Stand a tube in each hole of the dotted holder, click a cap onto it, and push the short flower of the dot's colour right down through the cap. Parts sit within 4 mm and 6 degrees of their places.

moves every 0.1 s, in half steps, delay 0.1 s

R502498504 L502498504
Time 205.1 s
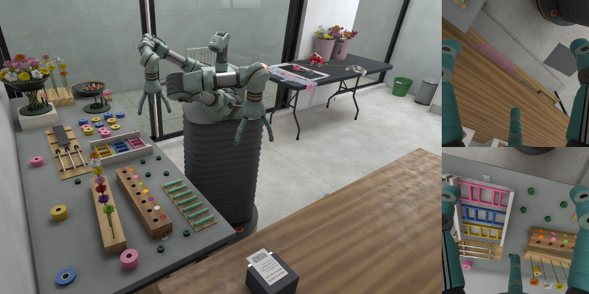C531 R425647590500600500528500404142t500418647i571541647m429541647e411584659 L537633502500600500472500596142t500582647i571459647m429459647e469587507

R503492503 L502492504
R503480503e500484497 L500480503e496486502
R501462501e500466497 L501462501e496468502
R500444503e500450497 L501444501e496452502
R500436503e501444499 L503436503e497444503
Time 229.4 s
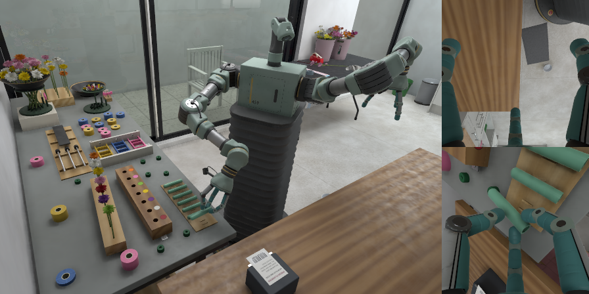C531 R497694464457582461580554525023t500475647i517508647m487506646e476622531 L678611530500600500410500544142t500582647i571459647m429459647e629565483

R391436479448562415500
R386438477452564410500
R384438475456566409500
R383438474463564404500
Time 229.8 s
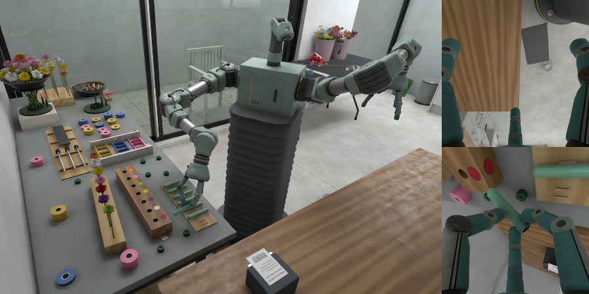C531 R479683460482583447598508480023t500475647i517508647m487506646e453622547 L677611530500600500410500544142t500582647i571459647m429459647e629565483

R384440475471562401500
R384442475477560398500
R390448478483556397500
R407466483486550403500
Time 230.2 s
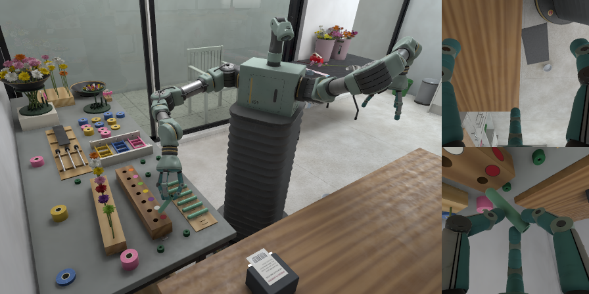C531 R460673455507575434570450450023t500475647i517508647m487506646e442625562 L677611530500600500410500544142t500582647i571459647m429459647e629565483

R430488488491542415500
R460518493494530438500
R483534498498518460500
R499532501499508480500
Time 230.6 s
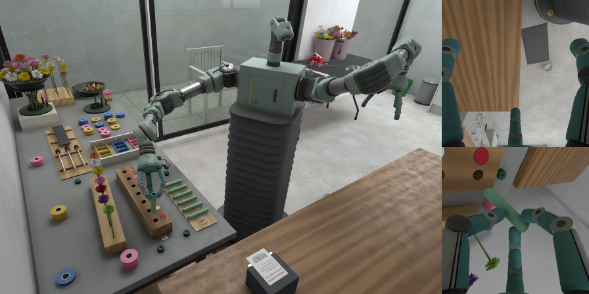C531 R448672453523563426526423442023t500475647i517508647m487506646e440630567 L677611530500600500410500544142t500582647i571459647m429459647e629565483

hold
hold
hold
hold
hold
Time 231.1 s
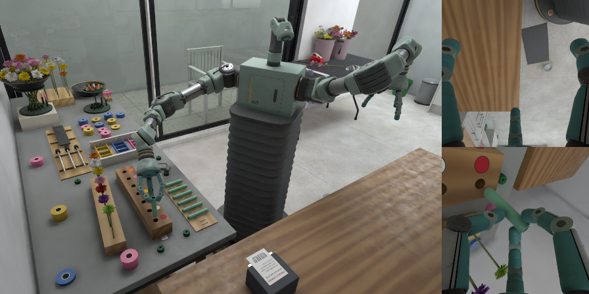C531 R448675452525562426520421442023t500475647i517508647m487506646e441634567 L677611530500600500410500544142t500582647i571459647m429459647e629565483

hold
R503496503
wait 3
R499506501501500499500
R499516501504500498500
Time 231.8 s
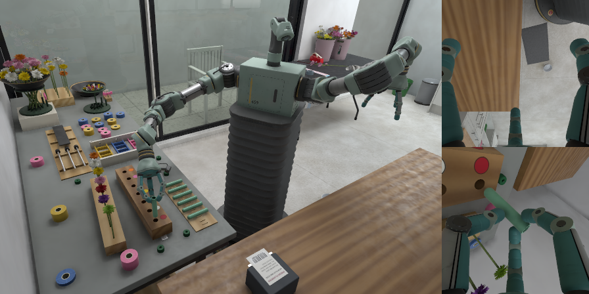C531 R448675452525562426520421441023t500475647i517508647m487506646e441634567 L677611530500600500410500544142t500582647i571459647m429459647e629565483

R499522501
R500522503
R499518504
R500518503
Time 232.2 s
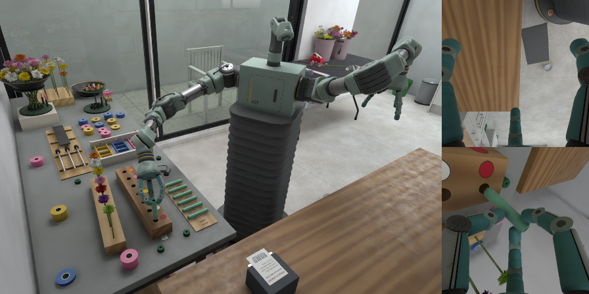C531 R448678452526563427520422440023t500475647i517508647m487506646e443635565 L677611530500600500410500544142t500582647i571459647m429459647e629565483

R500520503e508508491
R501528501
R500536503
R500540503
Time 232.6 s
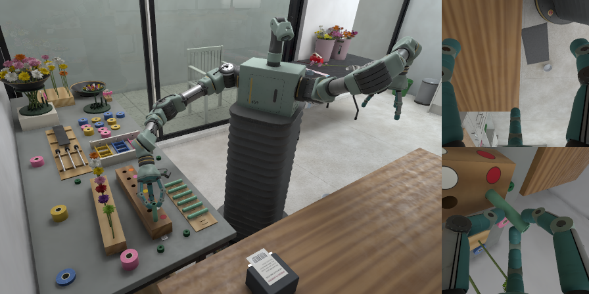C531 R448683452526563427520422440023t500475647i517508647m487506646e443637565 L677611530500600500410500544142t500582647i571459647m429459647e629565483

R502536504
R502528504
R500514503
hold
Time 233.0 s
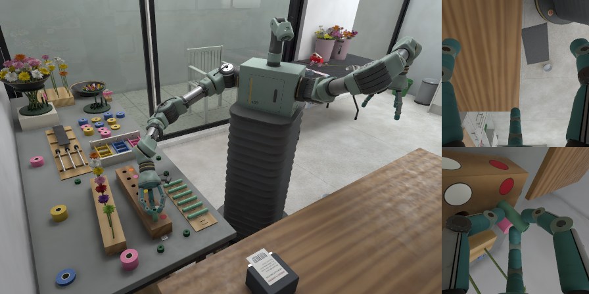C531 R448690452526563427520422440023t500475647i517508647m487506646e446641564 L677611530500600500410500544142t500582647i571459647m429459647e629565483

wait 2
Ri495499498m504500498
R502492504i498500500m501500500
R499476510t500499500i501500500m499500500
R495456517499500501500t500497500i502501500m498501500
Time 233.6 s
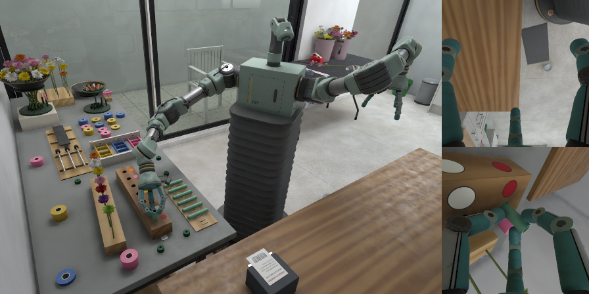C531 R448690452526563427520422440023t500475647i517508647m487507646e446641564 L677611530500600500410500544142t500582647i571459647m429459647e629565483

R495444520499496510500t500496500i503502500m497502500
R501446520500492521500t500499500
R519458518501478544500t500502500i504503500m495503500
R536474520506468565500t500503500i503503499m495504500
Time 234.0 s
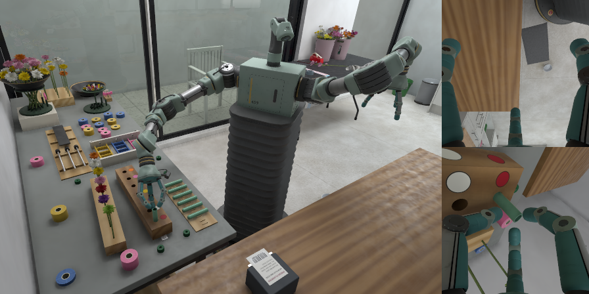C531 R447683455524564427524423441029t500472647i520509648m484508646e442637568 L677611530500600500410500544142t500582647i571459647m429459647e629565483

R559492524508456583500
R575506531513450593500i500502500m497503501
R587520536516444596500i500501500e514468464
R591524537518442595500
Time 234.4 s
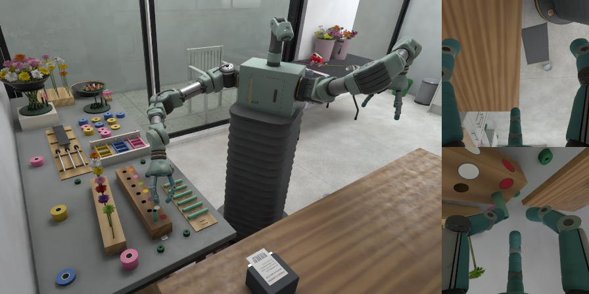C531 R455681458509575435567447448034t500475647i522512647m479512646e440630567 L677611530500600500410500544142t500582647i571459647m429459647e629565483

R592528538524442592500
R595528538529440589500
R592528538538438586500
R591528537543438583500
